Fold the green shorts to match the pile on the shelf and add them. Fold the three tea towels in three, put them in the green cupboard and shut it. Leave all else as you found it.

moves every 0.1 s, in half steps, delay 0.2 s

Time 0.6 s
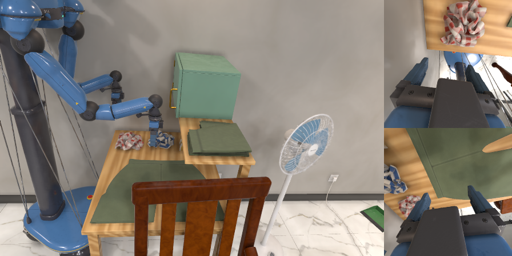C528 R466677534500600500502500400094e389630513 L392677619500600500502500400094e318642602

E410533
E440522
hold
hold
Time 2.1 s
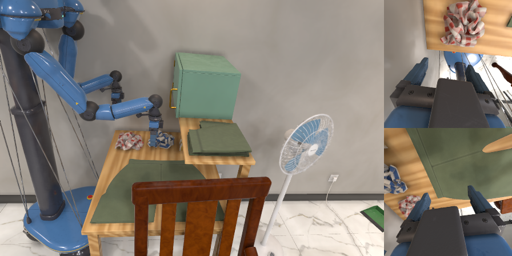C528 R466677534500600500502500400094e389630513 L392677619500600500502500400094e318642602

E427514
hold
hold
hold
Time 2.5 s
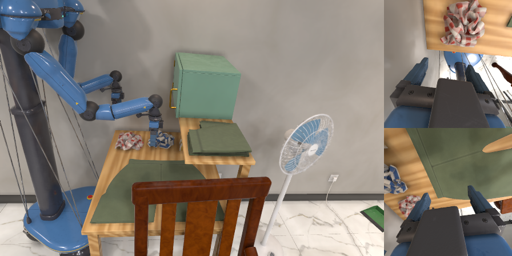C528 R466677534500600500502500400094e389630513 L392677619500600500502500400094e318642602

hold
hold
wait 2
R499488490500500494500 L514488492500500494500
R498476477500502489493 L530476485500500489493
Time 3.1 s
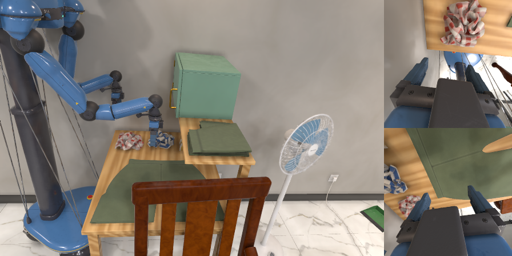C528 R466677534500600500502500400094e389630513 L392677619500600500502500400094e318642602

R496464465499502484500 L547464477500500486500
R498456455499504479488 L560456470499500482488
R501452452499504476500 L566452467499500479500
R499452453499502476495 L566450467502500479495
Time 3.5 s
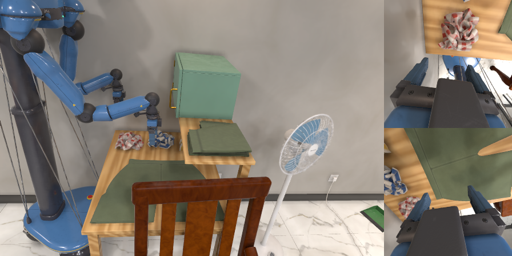C528 R465672530508600500501500400090e385633511 L399672616507600500502500400087e321643604

R498450452498504477500 L566448467502500479500
R497450453498504477496 L566450467499500479496
R497450453500504477500 L567450469499500479500
R498450452500502477495 L566450467500500477495
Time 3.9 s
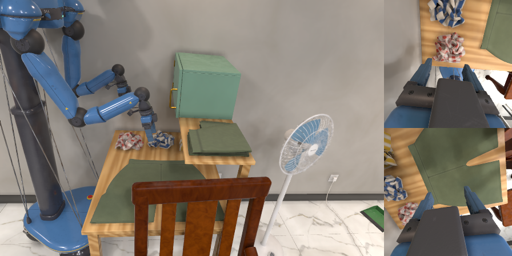C528 R465661519526597499498499400077e378637506 L413661609523597501502501400077e331644607

R498450452498502477500 L566450467500500477500
R498450452498504477495 L564450469499500479495
R497450453499504476500 L564448469499500479500
R497448453499504476495 L566448467500500477495
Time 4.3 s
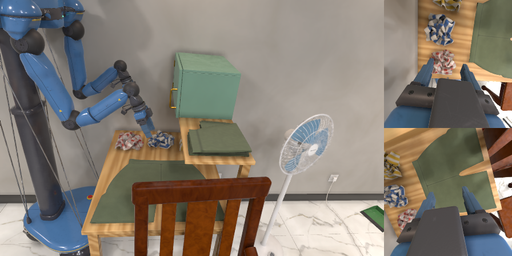C528 R464648507545589497495499400063e371640502 L430649601541591501502500400063e345644607

R495448452499504476500 L566450467500500477500
R497450453499502476500 L561450469500502480500
R498460463499502482500 L550458474500500483500
R499472473499502487500 L536470482500500486500
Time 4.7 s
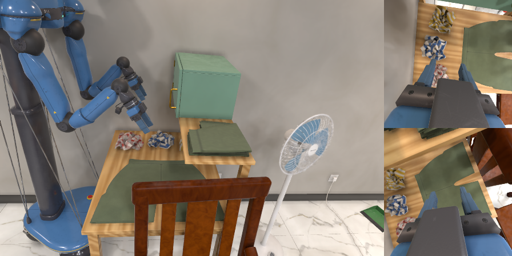C528 R463637496560580495492500400058e366641499 L445637594555583501502500400058e357643604

R500486486 L519484493
R500494497499502499497 L504496499499500499497
R499498501500502500497 L500500500500500500497
hold
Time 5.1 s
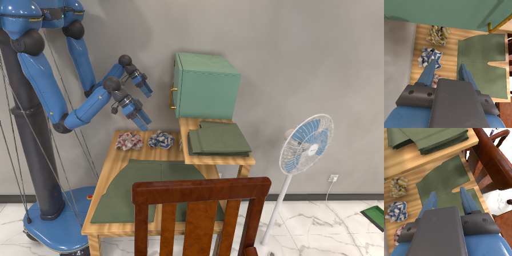C528 R463632491567574494492500400058e365642498 L451632590562579501502500400058e360642603

hold
hold
hold
E509498
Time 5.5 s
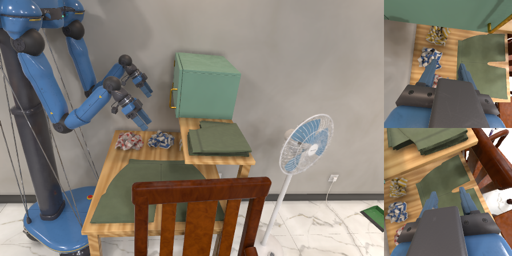C528 R463632491567574494491500400055e365642498 L451632590562579501502500400055e360642603

L499500501 E532493
E564487
E593482
E606479
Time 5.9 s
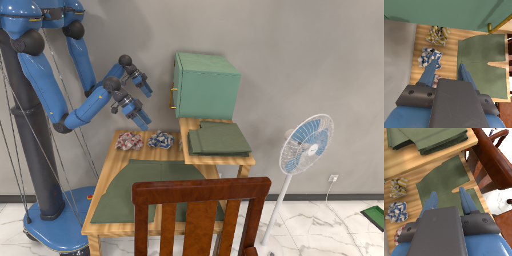C528 R463632491567574494491500400055e365642498 L451632590562579501502500400055e360642603

E600480
E575485
hold
hold
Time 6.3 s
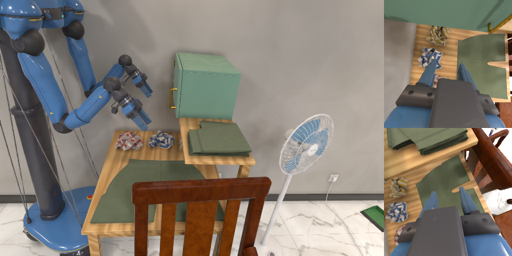C528 R463632491567574494491500400055e365642498 L451632590562579501502500400055e360642603

hold
hold
hold
hold
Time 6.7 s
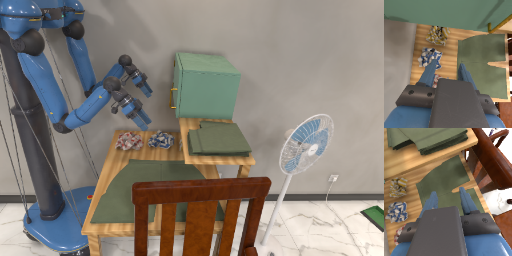C528 R463632491567574494491500400055e365642498 L451632590562579501502500400055e360642603

hold
R500502500 L500502500
R500508500e500508500 L500508500e500508500
R500516500e500518500 L500516500e500518500
R500524500e502526500 L500524500e500526500
R500532500e502534500 L500532500e500534500
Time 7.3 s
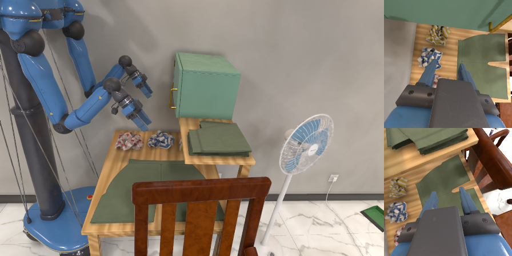C528 R463633491567574494491500400055e365642498 L451633590562579501502500400055e360643603

R500540500e500540500 L500540500e498540500
R500546500e494542501 L500546500e494542501
R500548500e492542499 L500548500e492542501
R498544500e496540501 L498544500e494540501
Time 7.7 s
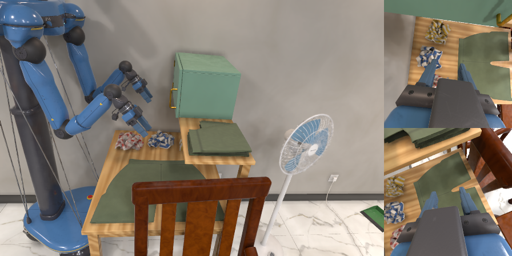C528 R463643491566574494491500400055e364652498 L451643590562579501502500400055e359652603

R498536500e500540500 L498536500e500540500
R500536500e502540500 L500536500e502540500
R502538500e502540500 L500538500e502540500
R500540500e500540500 L500540500e500540500
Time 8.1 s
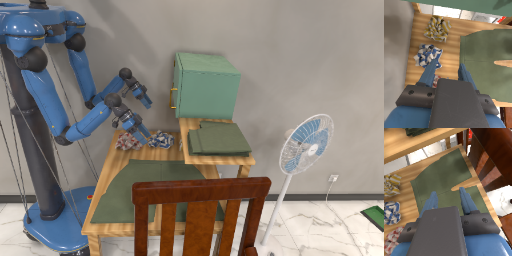C528 R463651491567574494491500400055e364659498 L451651590562579501502500400055e359659603

R500538500e500540500 L500538500e500540500
R500540500e500540500 L500540500e500540500
R500538500e500540500 L500538500e500540500
R500540500e498540500 L500540500e498540500
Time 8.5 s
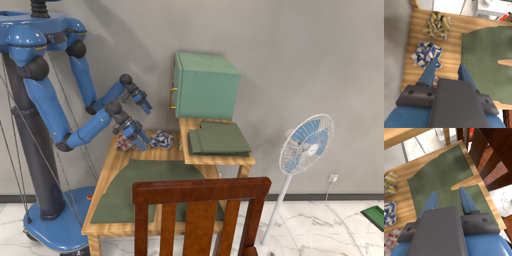C528 R463660491567574494491500400055e364668498 L451660590562579501502500400055e359668603

R500538500e500540500 L500538500e500540500
R498538500e502540500 L500536500e502540500
R500538500e500540500 L500538500e500540500
R500538500e500540500 L500538500e500540500
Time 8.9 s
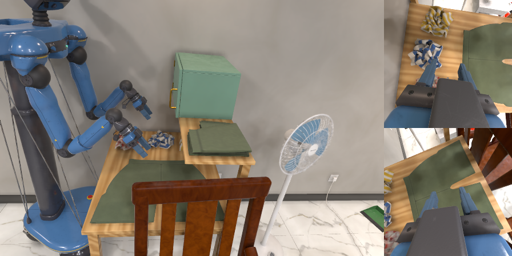C528 R463669491567574494491500400055e364676498 L451669590562579501502500400055e359677603

R500538500e500540500 L498538500e500540500
R500538500e500540500 L498538500e500540500
R500538500e500540500 L500540500e500540500
R500540500e500540500 L500540500e500540500
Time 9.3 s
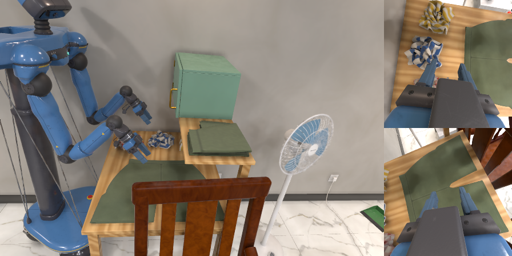C528 R463678491567574494491500400055e364685498 L451678590562579501502500400055e359686603

R500540500e500540500 L500540500e500540500
R498538500e500540500 L500538500e500540500
R498536500e500540500 L500538500e502540500
R500538500e500540500 L500538500e500540500
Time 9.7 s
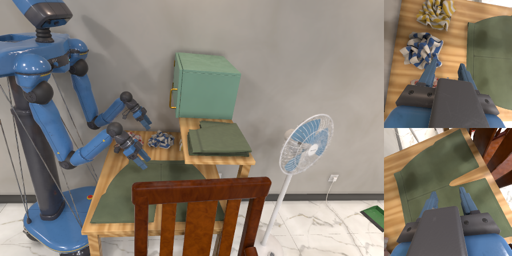C528 R463687491567574494491500400055e364694498 L451687590562579501502500400055e359695603

R500536500e502540500 L500536500e502540500
R500530500e506538499 L500530500e508538499
R500520500e508530499 L500520500e508530499
R500512500e504516499 L500510500e504516499
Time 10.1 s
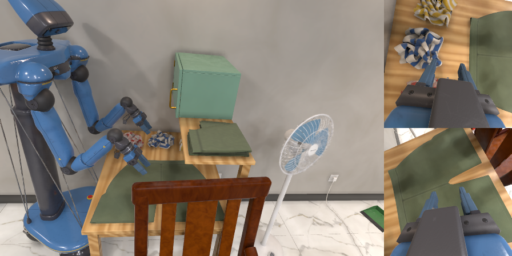C528 R463695491567574494491500400055e364703498 L451696590562579501502500400055e359704603

L498504500
hold
hold
hold
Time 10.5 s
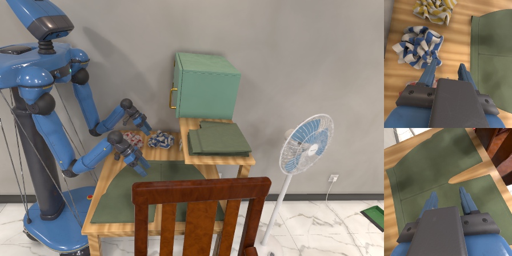C528 R463697491567574494491500400055e365707498 L451697590562579501502500400055e360708603

hold
B501498500
B505491502
B512479506
B519467509
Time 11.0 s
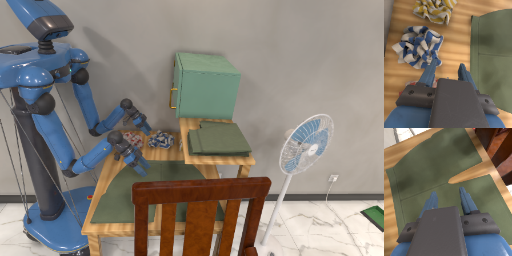C528 R463697491567574494491500400055e365707498 L451698590562579501502500400055e360708602

R505506491 B524457511
B527451512
B529449513
B528451514
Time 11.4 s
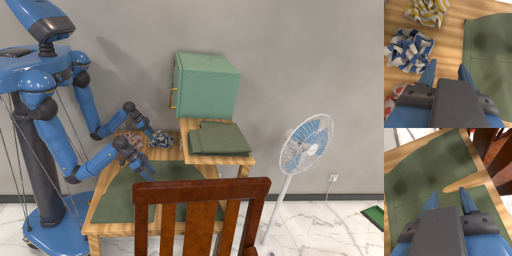C528 R474697479567574496494500400055e374707486 L459698578561579503505500400055e367708590

L500500502 B526455513
B522461511
B517470508
B511481505
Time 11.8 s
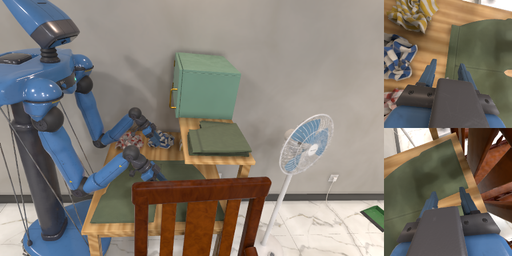C528 R490698464567574499498500400055e390707466 L471698562561579506509500400055e378708570

B504493502
hold
hold
hold
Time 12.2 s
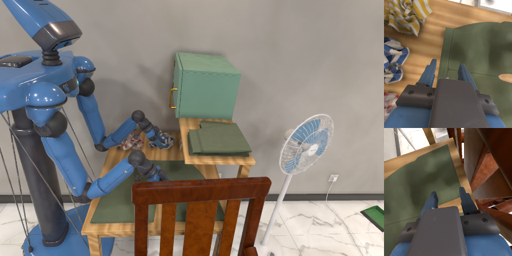C528 R496698459567575500499500400055e397707458 L476698557561579507510501401055e384708562

hold
hold
hold
hold
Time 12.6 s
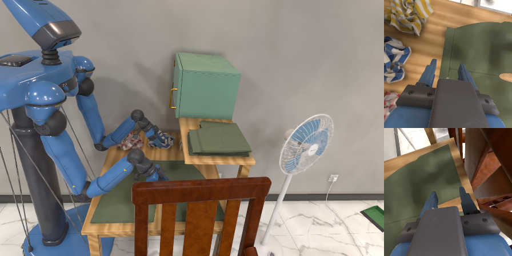C528 R495697460567574499499500400055e397707459 L475698558561579506510500401055e383708562

hold
hold
R516506499 L512506499
R536512499500500500497 L526514500500500502497
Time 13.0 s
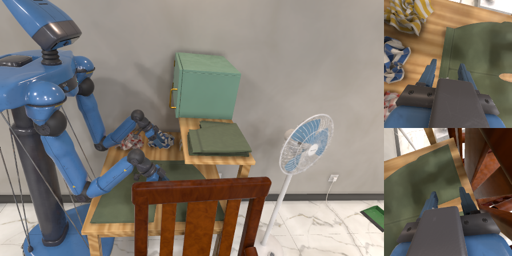C528 R495697460567574499499500400055e397707459 L475698558561579506510500401055e383708562

R556520500 L540520503500500504500
R570524501 L552524502498500506500
R576526500 L556528502498500506500
R576526500500498500494 L554528502500500504495
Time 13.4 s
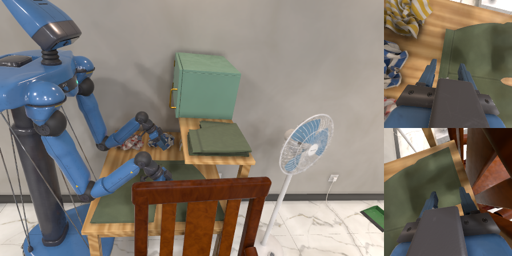C528 R505701460567575499499500400055e401706459 L482701558559580506510500400052e387707562

R576526498 L554526502500500504500
R576526498500500498500 L554526502498500504500
R576528500 L552528502498500506500
R576528500500500498496 L552528502498498506497
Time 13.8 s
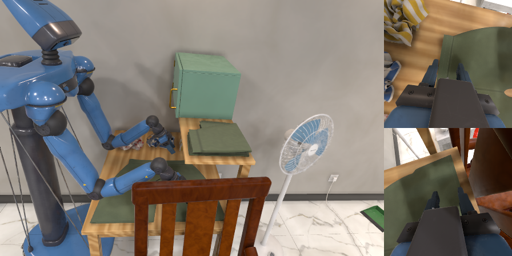C528 R522707460566575500500500400047e412702459 L495708558556583506510500401047e395704562

R576526500 L552526504500498506500
R576526498 L550526502500500506500
R576526498 L550526502499500508500
R576524498 L548528502499500510500
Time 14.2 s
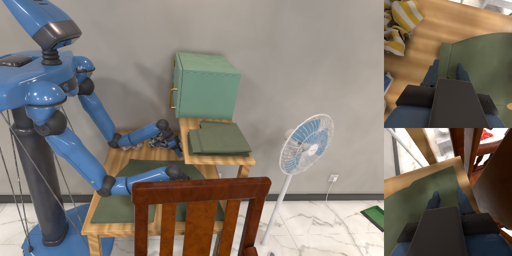C528 R539713460567574500500500400043e422696459 L507714559551586506511500401044e404700562

R576524500 L548528500499500508500
R574526501 L546526501499500508500
R558520500 L536520501499500508500
R540512499 L524512500
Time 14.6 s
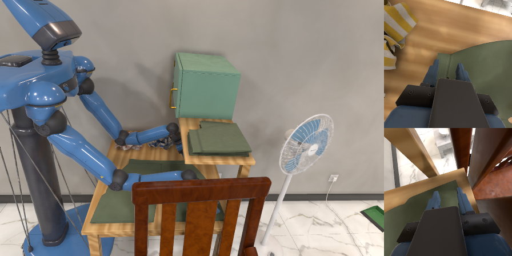C528 R556719460567574500500500400043e435686459 L518721559545589505511500401044e414694562

R520506499 L512504501500500502500
R506500500
hold
L498500500
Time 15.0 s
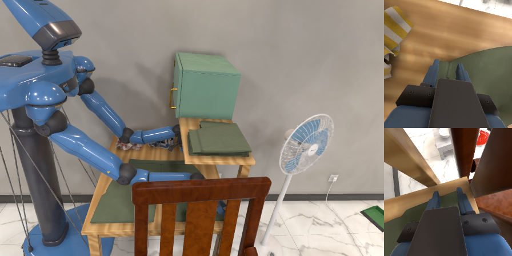C528 R564722459567574500500500400043e444677459 L523723559542591505511500401044e420690562

L500502500
R500510500 L500510502
R502520500 L500518502
R502524500 L500522502
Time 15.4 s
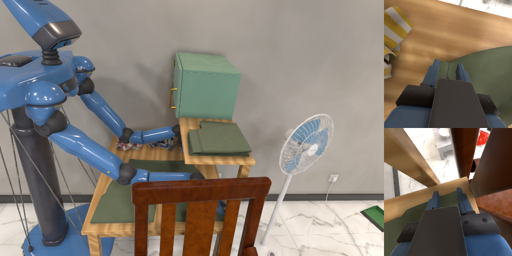C528 R564722460567574500500500400043e444677459 L523724559542591505511500401044e420690562

R502522500 L502520504
R502518500 L500516504
R502512500 L500512500
R500508500 L500510500500502500497
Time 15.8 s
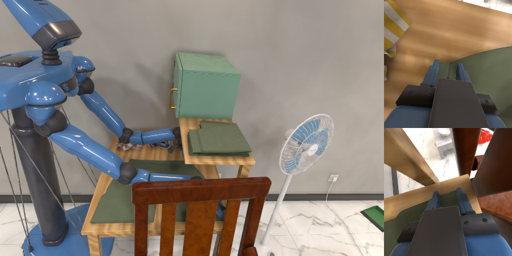C528 R564728459567574500500500400043e445675459 L523728560542591505511500401044e420690562

R498506500500500500497 L500508500
R498506500500500502496 L498506500
R500506500500500502509
L500506500
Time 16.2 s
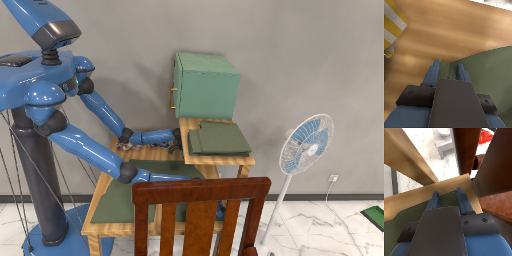C528 R564729459567574500500500400043e446675459 L523730560542591505510500401043e420690562

R500506500500500500490
R500506500500500500503
hold
hold
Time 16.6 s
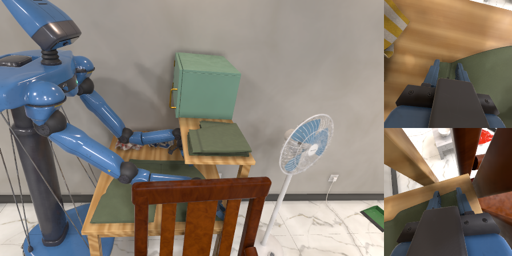C528 R565729459568574500500500400042e446675459 L523730560542591505510500401041e420690562

hold
hold
R498506500
hold
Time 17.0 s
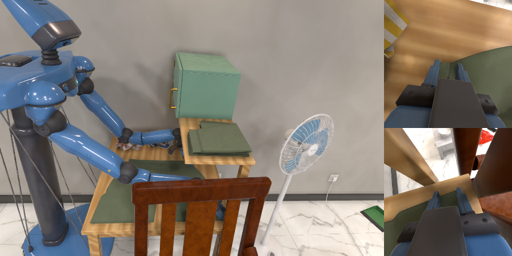C528 R565729460568574500500500400042e446675459 L523730560542591505510500401041e420690562

hold
R500506500500500502490 L500506500500498500492
R500506500500500502490
R498506500500500502490
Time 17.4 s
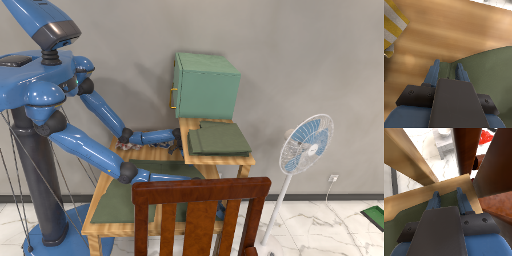C528 R565729460568574500500500400042e446675459 L523730560542590505511500401041e420690562

hold
R500504500500500502494 L500504500498500502492
R500504502 L500504498
R500504506502500500493 L500504496500500500493
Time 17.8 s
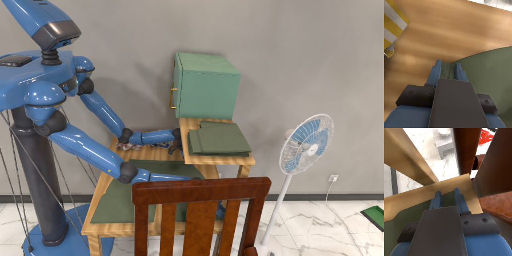C528 R564729460567574500500500400027e446675459 L523730560542590505511500401028e419690562

R499504508 L499504492
R498504506500500502492 L500506494500500500492
R501504508 L502504494
R501504508500500500495 L502506494500500502495
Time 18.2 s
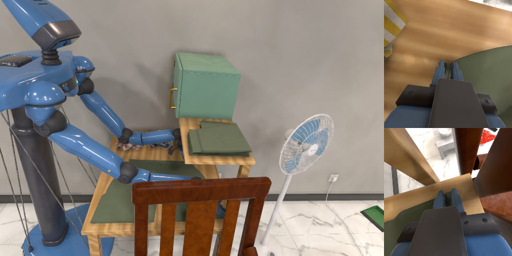C528 R564729461567574500500500400014e446675459 L523730559543590504511500401014e419690562

R501504508 L501506492
R500504506 L499504492
R501504508 L499504492
R499504508 L501506492
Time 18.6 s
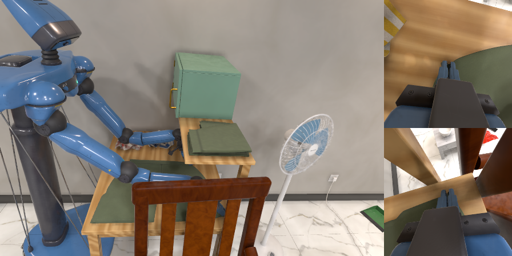C528 R565729462567574500500500400007e446675460 L523730558542591505511500401007e420690561

R499504508 L501504492
R501504508 L499504492
R500504506
hold
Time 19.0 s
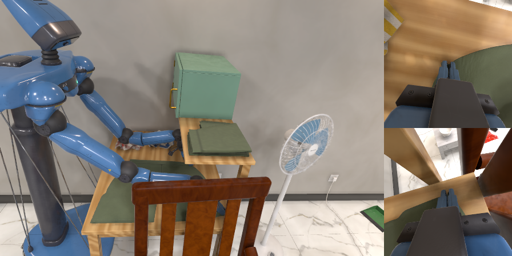C528 R564729463568574500500500400006e446675461 L523730556542591505511500401007e420690560

hold
R486498501500498502500 L496502496500500500500
R470492498 L490498497500500498500
R456480495500498498500 L484492497500500496500
R443472494 L478486498500500494500
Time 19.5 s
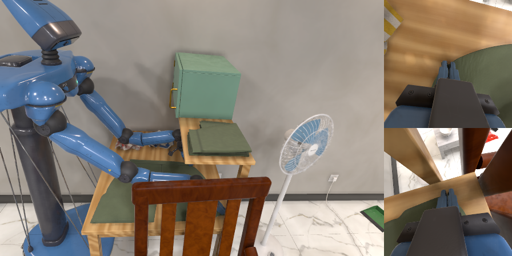C528 R563729464567574500500500400006e445676461 L523730556542591505511500401007e420690560

R435470493500498498500 L478482498502500494500
R435470493502498498500 L478484498502500496500
R439470492502498498500 L478484498500500496500
R441470492500498498500 L478484498500500494500
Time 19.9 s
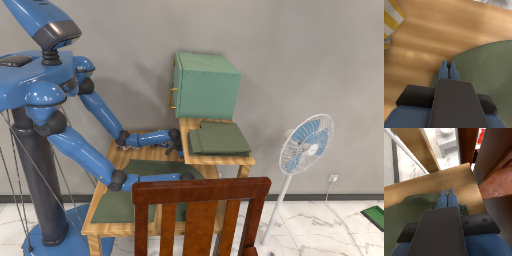C528 R551724462568573501502500400006e432689460 L519727556546589505511500401007e415694560

R441466492500498498500 L478482498502500494500
R441460492500498498500 L478480498502500496500
R445456492500498498500 L478480498500500496500
R449454494 L480480497
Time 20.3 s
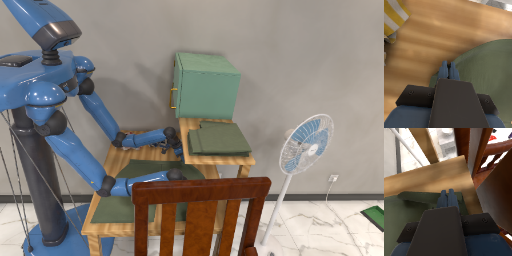C528 R538717461569572502503500400006e420697459 L514723555549587506511500401007e409697560

R452452496 L480480497500500498500
R452452496500498498500 L480480499502500496500
R454450495 L480478499
R453448493 L480478497500500498500
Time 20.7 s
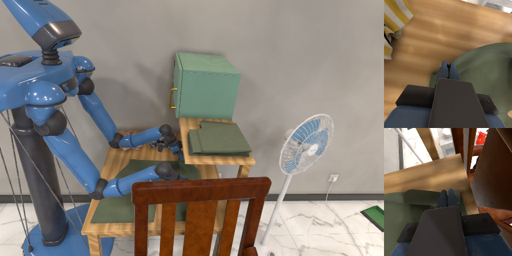C528 R526707460570572503504500400006e413701458 L509719554552586505511500401007e406699560

R457444493 L482476497500500496500
R462444495500498500500 L480474499
R466440497 L480470499502500498500
R470438498 L480468497502500498500
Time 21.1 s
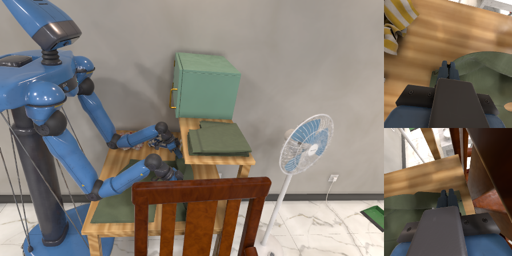C528 R515695458571571504505500400006e410703457 L505714554554584506511500401007e403701560

R472436498500498500500 L480468497500500496500
R474438498 L480470497
R480450497 L484476497500500498500
R486464497 L490482499
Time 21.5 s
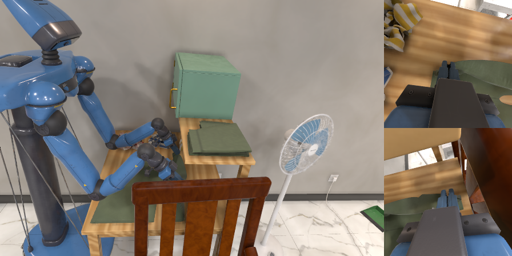C528 R508682458571571505506500400006e414701457 L500707554556583506511500401007e401702560

R492480499 L496490500
hold
hold
hold
